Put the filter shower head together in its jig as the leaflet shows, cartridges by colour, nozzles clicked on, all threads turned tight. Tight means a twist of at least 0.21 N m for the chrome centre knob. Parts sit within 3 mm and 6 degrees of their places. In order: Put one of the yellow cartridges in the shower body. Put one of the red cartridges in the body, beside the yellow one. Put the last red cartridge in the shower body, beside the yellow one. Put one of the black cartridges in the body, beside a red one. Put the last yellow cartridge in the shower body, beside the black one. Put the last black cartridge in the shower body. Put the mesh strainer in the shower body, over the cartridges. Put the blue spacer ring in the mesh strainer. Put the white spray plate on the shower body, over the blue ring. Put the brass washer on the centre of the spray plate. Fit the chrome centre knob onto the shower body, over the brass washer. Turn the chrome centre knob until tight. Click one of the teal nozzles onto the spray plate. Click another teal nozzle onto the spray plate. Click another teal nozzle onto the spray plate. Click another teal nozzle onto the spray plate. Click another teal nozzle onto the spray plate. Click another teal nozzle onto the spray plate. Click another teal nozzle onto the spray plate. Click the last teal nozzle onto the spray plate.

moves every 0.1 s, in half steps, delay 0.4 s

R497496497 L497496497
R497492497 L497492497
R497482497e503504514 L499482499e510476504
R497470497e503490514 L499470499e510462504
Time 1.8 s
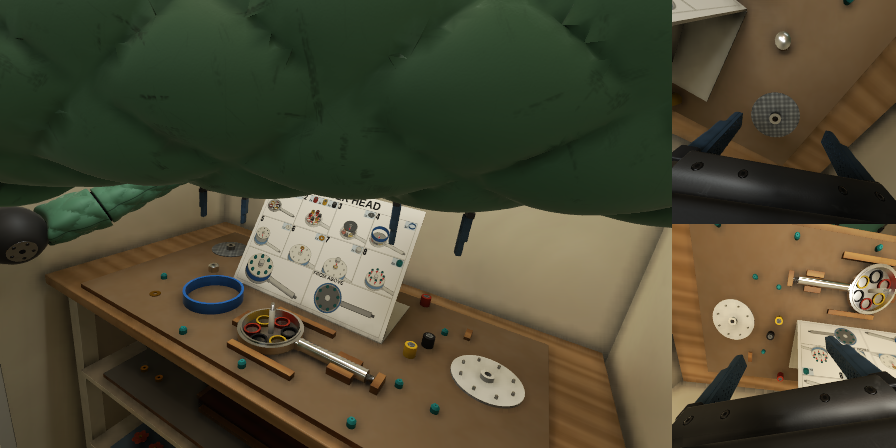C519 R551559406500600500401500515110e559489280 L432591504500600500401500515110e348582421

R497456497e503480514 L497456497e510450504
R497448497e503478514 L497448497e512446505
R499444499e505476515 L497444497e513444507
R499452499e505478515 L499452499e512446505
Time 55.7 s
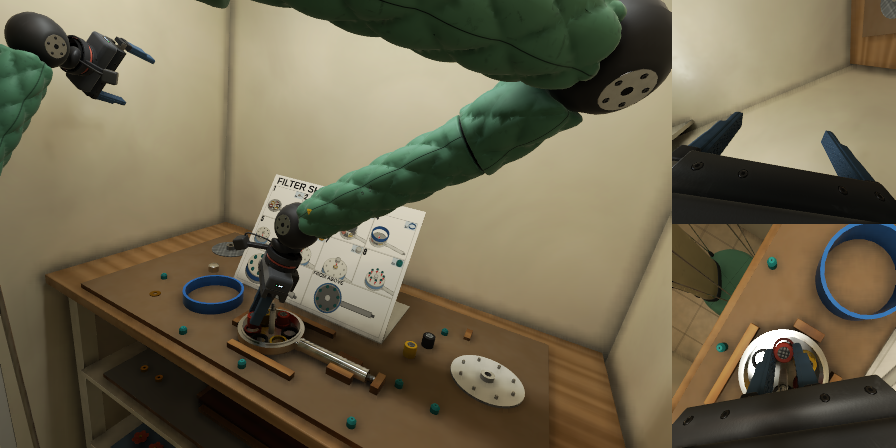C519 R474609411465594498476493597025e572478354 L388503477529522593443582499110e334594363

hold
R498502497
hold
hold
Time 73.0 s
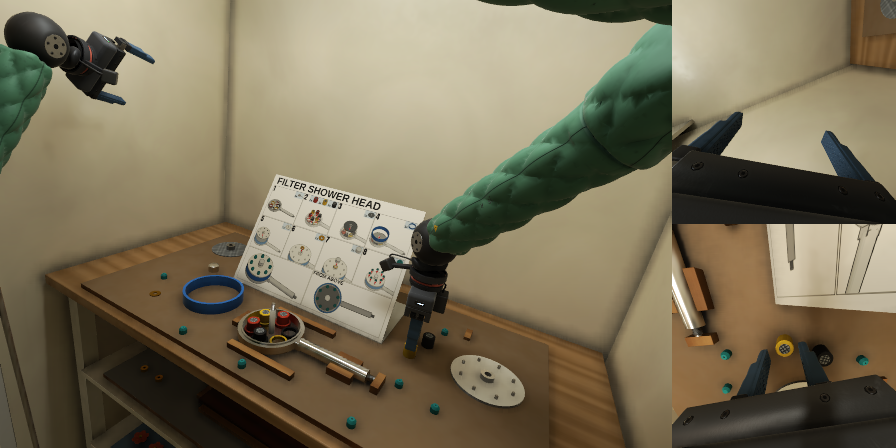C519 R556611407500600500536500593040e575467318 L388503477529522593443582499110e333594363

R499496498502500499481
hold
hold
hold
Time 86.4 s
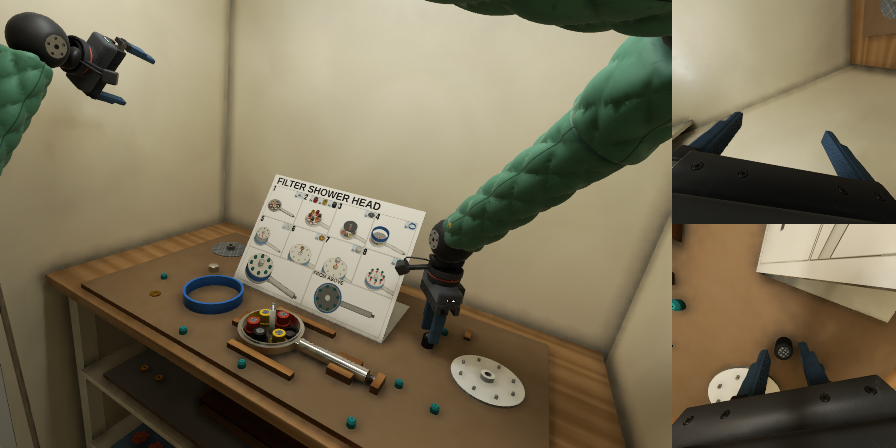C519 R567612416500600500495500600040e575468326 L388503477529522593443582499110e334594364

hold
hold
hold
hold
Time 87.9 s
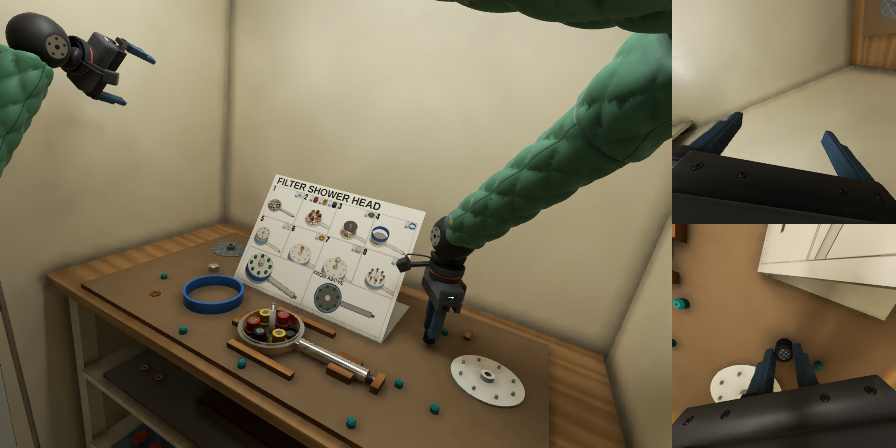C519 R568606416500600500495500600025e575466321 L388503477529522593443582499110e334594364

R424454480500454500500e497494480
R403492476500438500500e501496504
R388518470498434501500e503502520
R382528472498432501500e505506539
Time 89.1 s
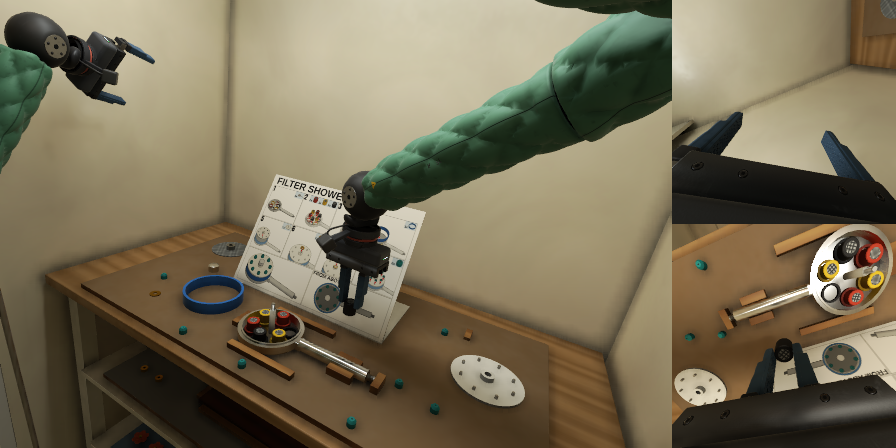C519 R515595407501600500412500547025e575467324 L388503477529522593443582499110e333594363

R458526505500476500500
R478522501500488500500
R490516500
R496508498
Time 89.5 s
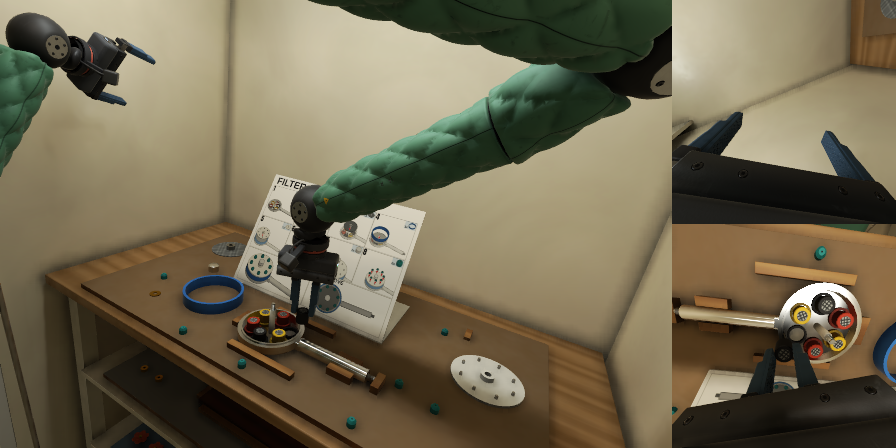C519 R496604411500600500401500510025e574475344 L388503477529522593443582499110e334594363

hold
hold
hold
hold
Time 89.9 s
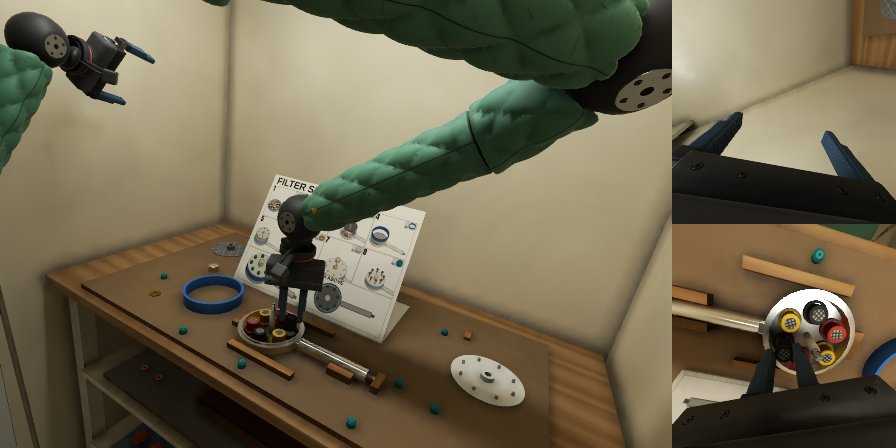C519 R493608411500600500400500505025e573478349 L388503477529522593443582499110e334594363

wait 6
R498498497
hold
hold
hold
hold
R500504497
R500510497
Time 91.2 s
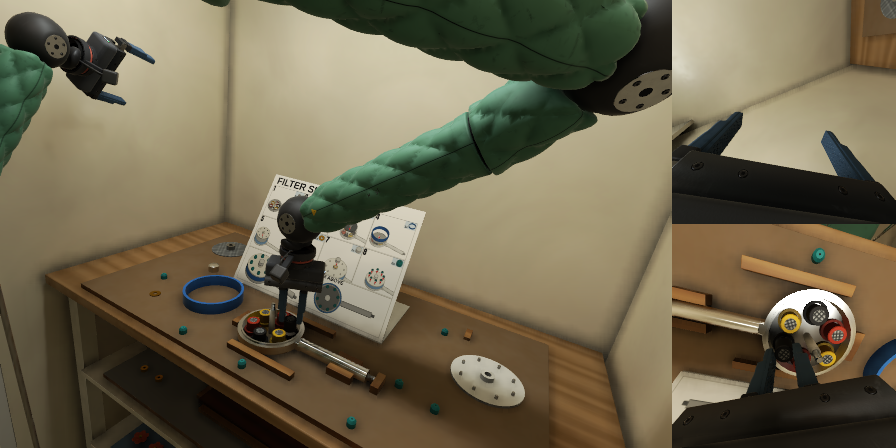C519 R493608411500600500400500505025e573478349 L388503477529522593443582499110e334594363

R499514496
R499512496502500499500
R499506498
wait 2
R499496498
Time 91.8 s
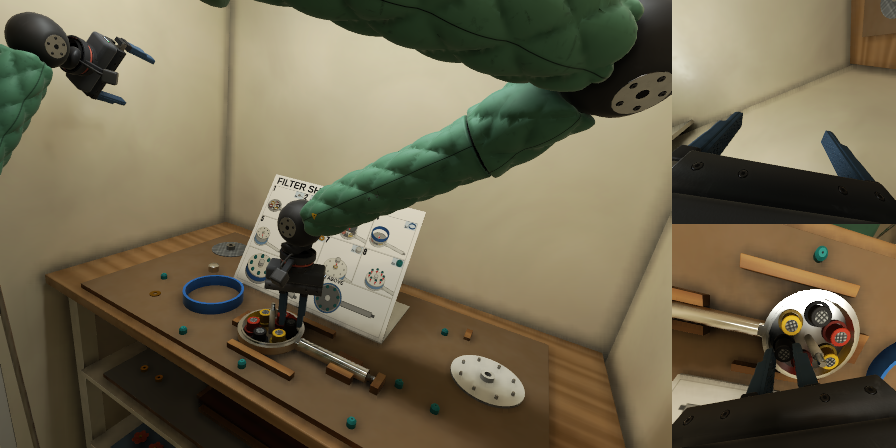C519 R493611411500600500400500505025e572479350 L388503477529522593443582499110e334594363

hold
hold
hold
hold
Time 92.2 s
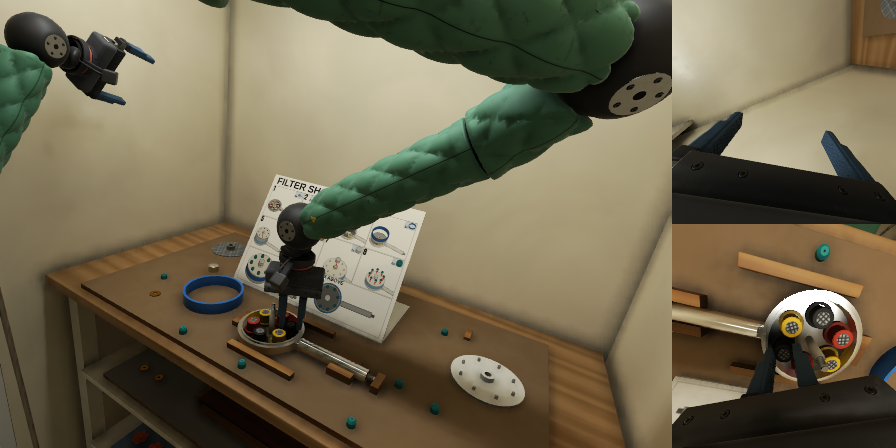C519 R493611411500600500400500505025e572479351 L388503477529522593443582499110e334594363

hold
hold
hold
R498498497500500500510
R498498497500500500505
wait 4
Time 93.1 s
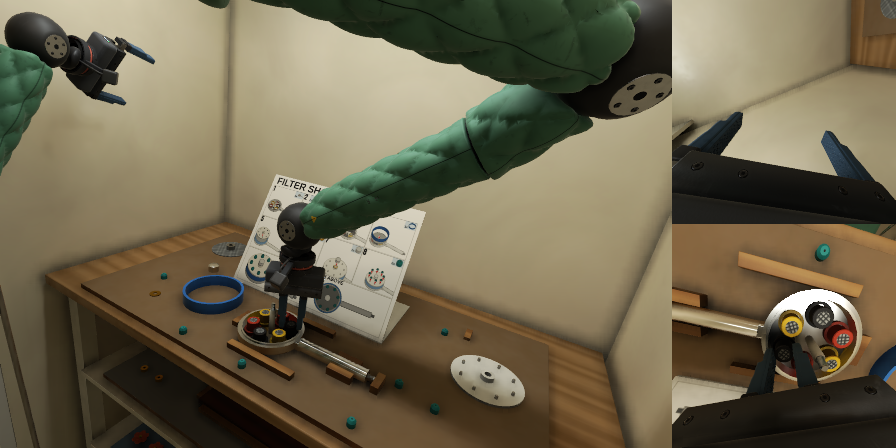C519 R493611411500600500400500505025e572479350 L388503477529522593443582499110e334594363

R499492498
R499480498
R497460500
R494426502
R486402511500500500512
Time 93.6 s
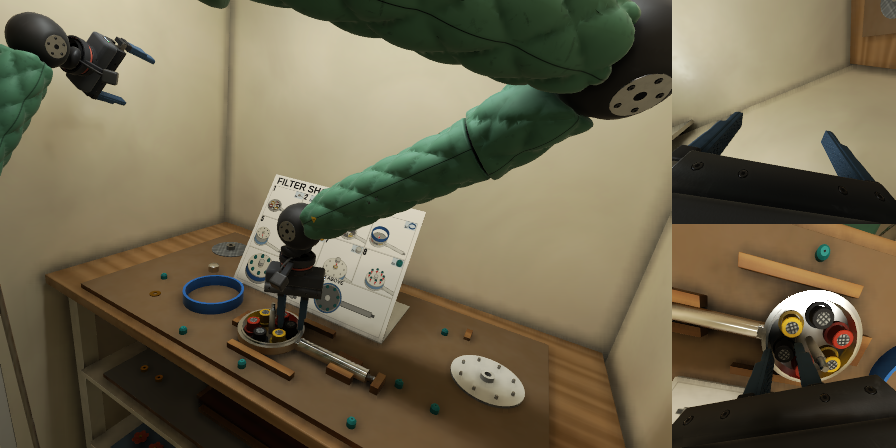C519 R493611411500600500400500505030e572479350 L388503477529522593443582499110e334594363

R462404536499502498500
R440422566499504498500
R420456589500506500500
R414484599500506500500e466532630
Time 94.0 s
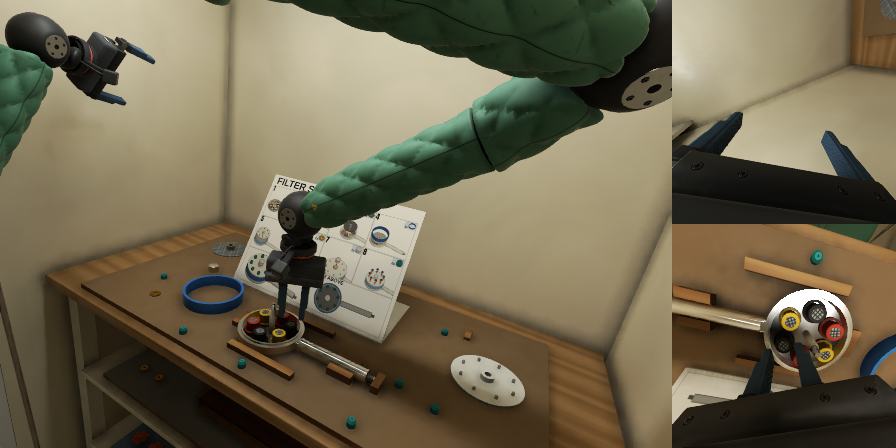C519 R493601412500600500400500505030e574475344 L388503477529522593443582499110e334594363

R410498599500506500500e456534637
R413500597500506500500e450532629
R411502594500506500500e442532628
R411500594503506500500e437528622
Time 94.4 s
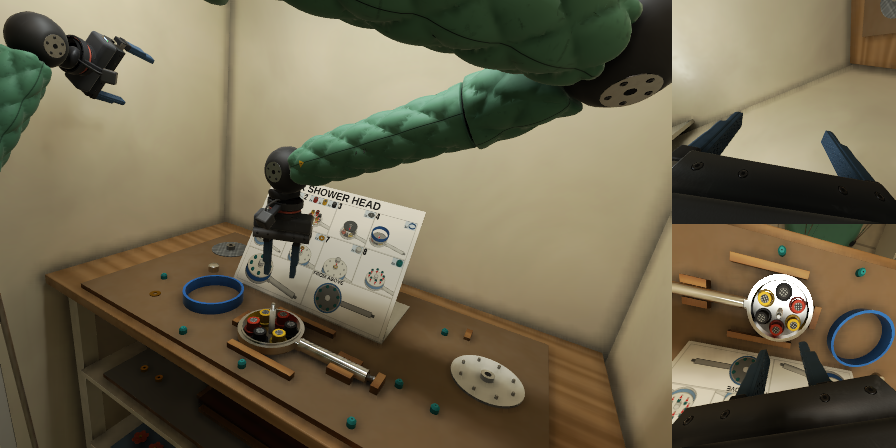C519 R480588427500600500400500509042e569479363 L387503477528522593443582499110e334594364

R410500597503506500500
R412500598500506500500
R412502598500506500500
R413502597502506499500
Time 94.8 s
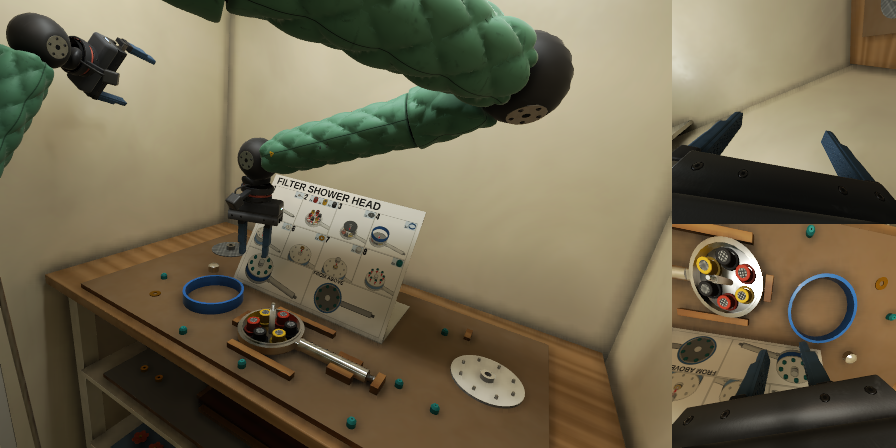C519 R462589448500600499401500513042e558485389 L388503477529522593443582499110e334594363

R416504600503506500500e414524594
R427512602501508502500e416520585
R451528606501508502500
R476544607502506499500
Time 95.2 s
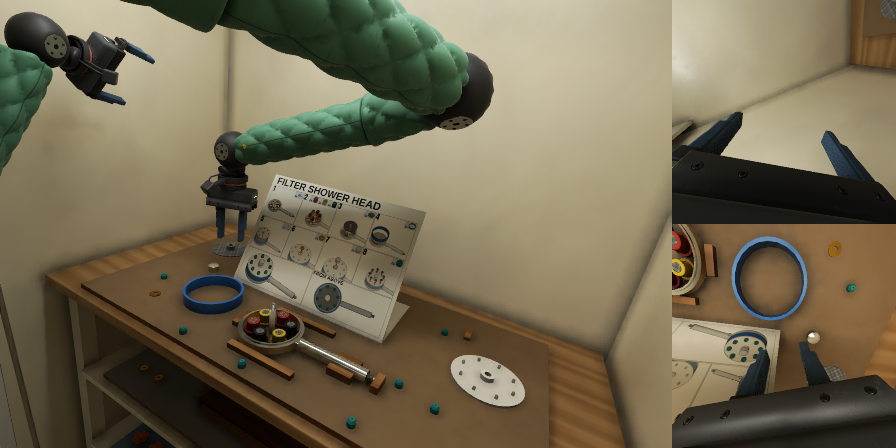C519 R443589469500600499402500517042e542491412 L388503477528522593443582499110e334594363

R507554598502506499500
R525560582
R532556561503504500500
R525546539
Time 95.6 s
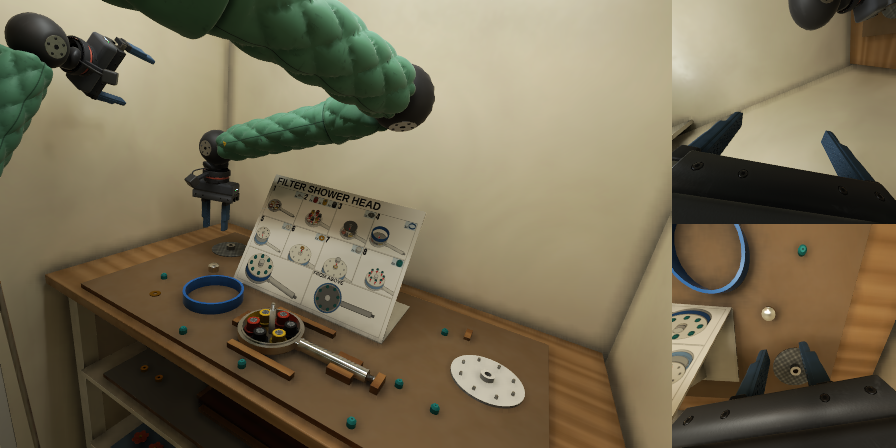C519 R430594492500600499403500523042e526495426 L387503477529522593443582499110e334594363

R515532519
R505520506
R499508498
hold
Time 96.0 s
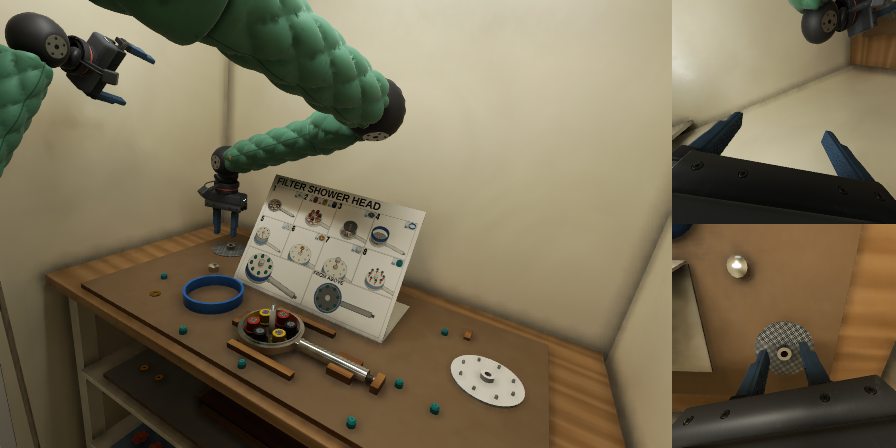C519 R434607508500600499403500526042e520501430 L388503477529522593443582499110e334594363

hold
R500498497
hold
hold
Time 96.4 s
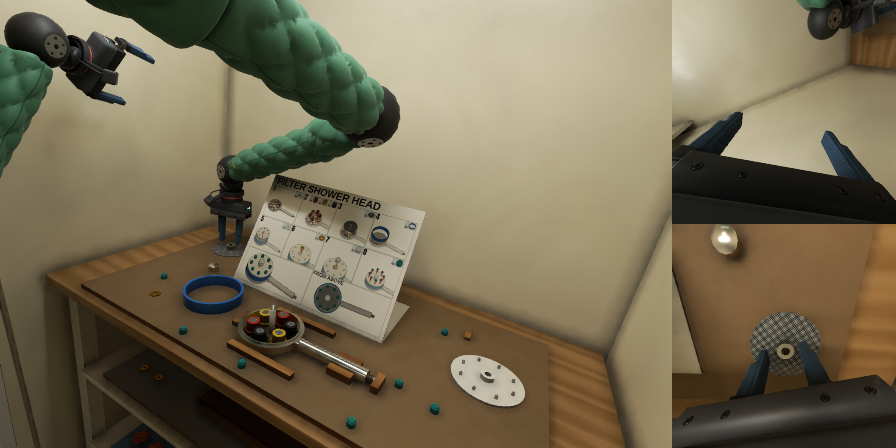C519 R436611510500600500403500526042e519503430 L388503477529522593443582499110e334594363

R498500501
R500506507
R500514507
R501518504
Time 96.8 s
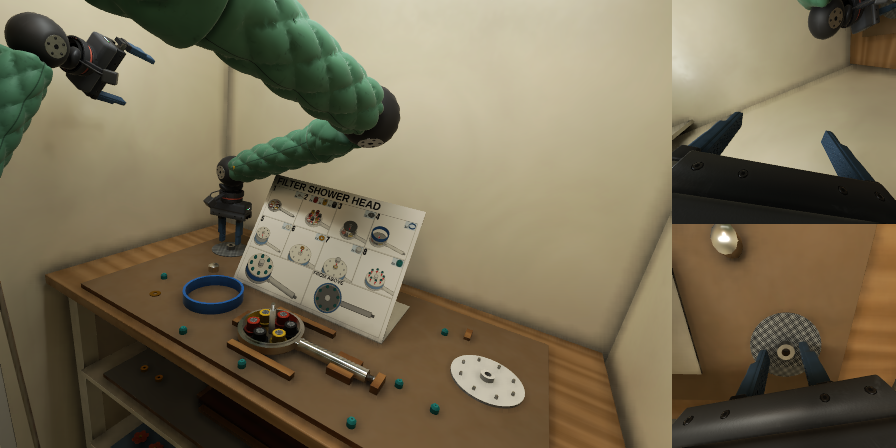C519 R436611510500600500403500526042e519503430 L388503477529522593443582499110e334594363

R501518502
R500512500
R499506498
hold
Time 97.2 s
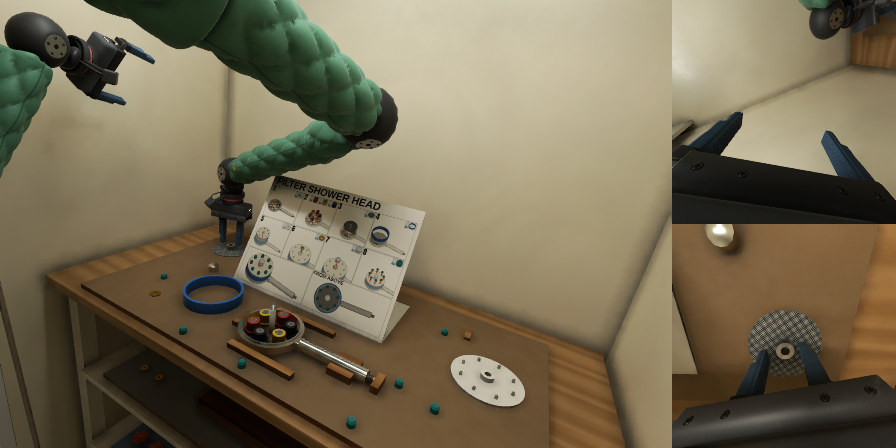C519 R436614511500600500403500526042e517505430 L388503477529522593443582499110e334594363

R499498498
R498498497500500500478
hold
hold
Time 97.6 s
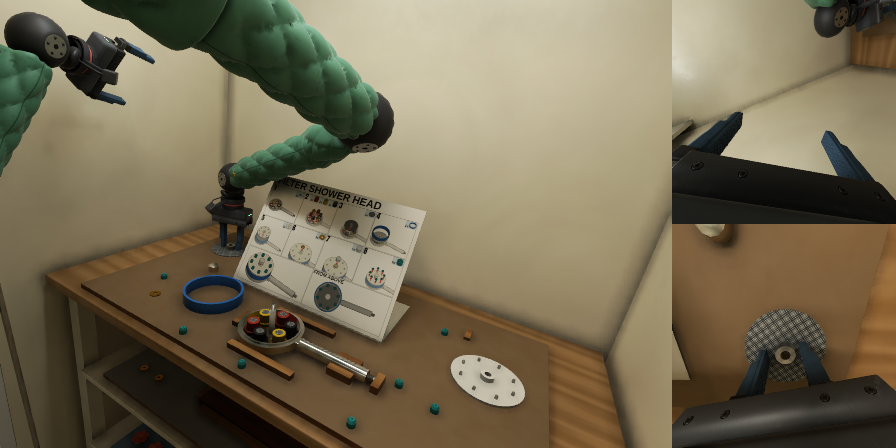C519 R436617512500600500403500526042e517506430 L388503477529522593443582499110e334594363

hold
hold
hold
hold
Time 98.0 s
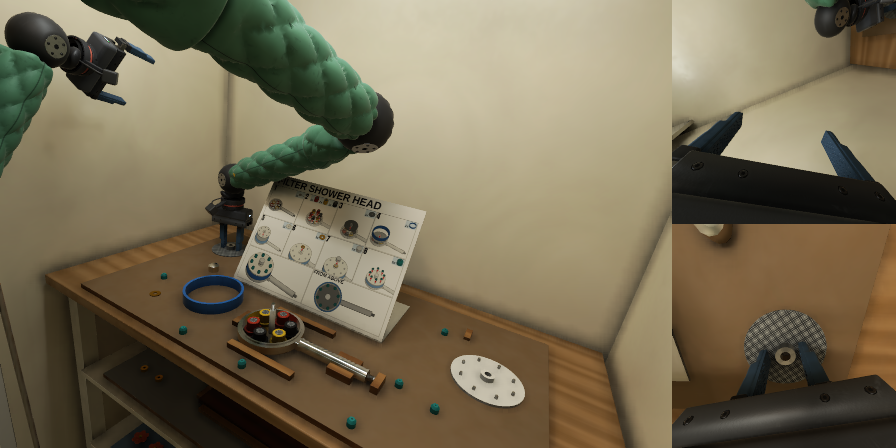C519 R436617511500600500403500526023e517506430 L388503477529522593443582499110e334594363

R499496498
hold
hold
R498494497
R494484492
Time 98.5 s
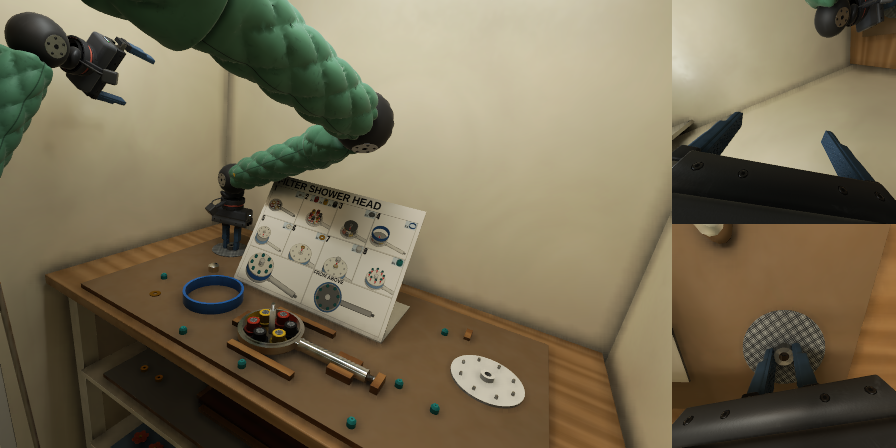C519 R436617512500600500403500526024e517506430 L388503477529522593443582499110e334594363

R488470481
R471464449
R454462417e510486497
R442462396e514490492
R443460387e514492492
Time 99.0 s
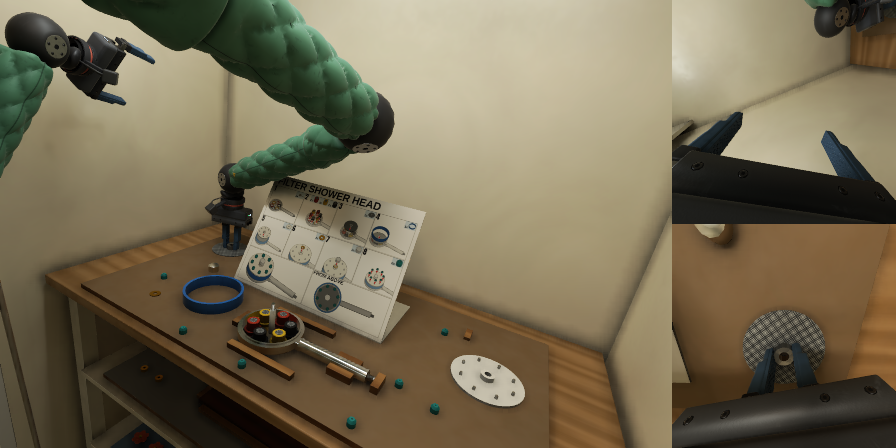C519 R436615511500600500403500526024e518505430 L388503477529522593443582499110e334594363

R462466378
R488466376
R527470381
R560476388
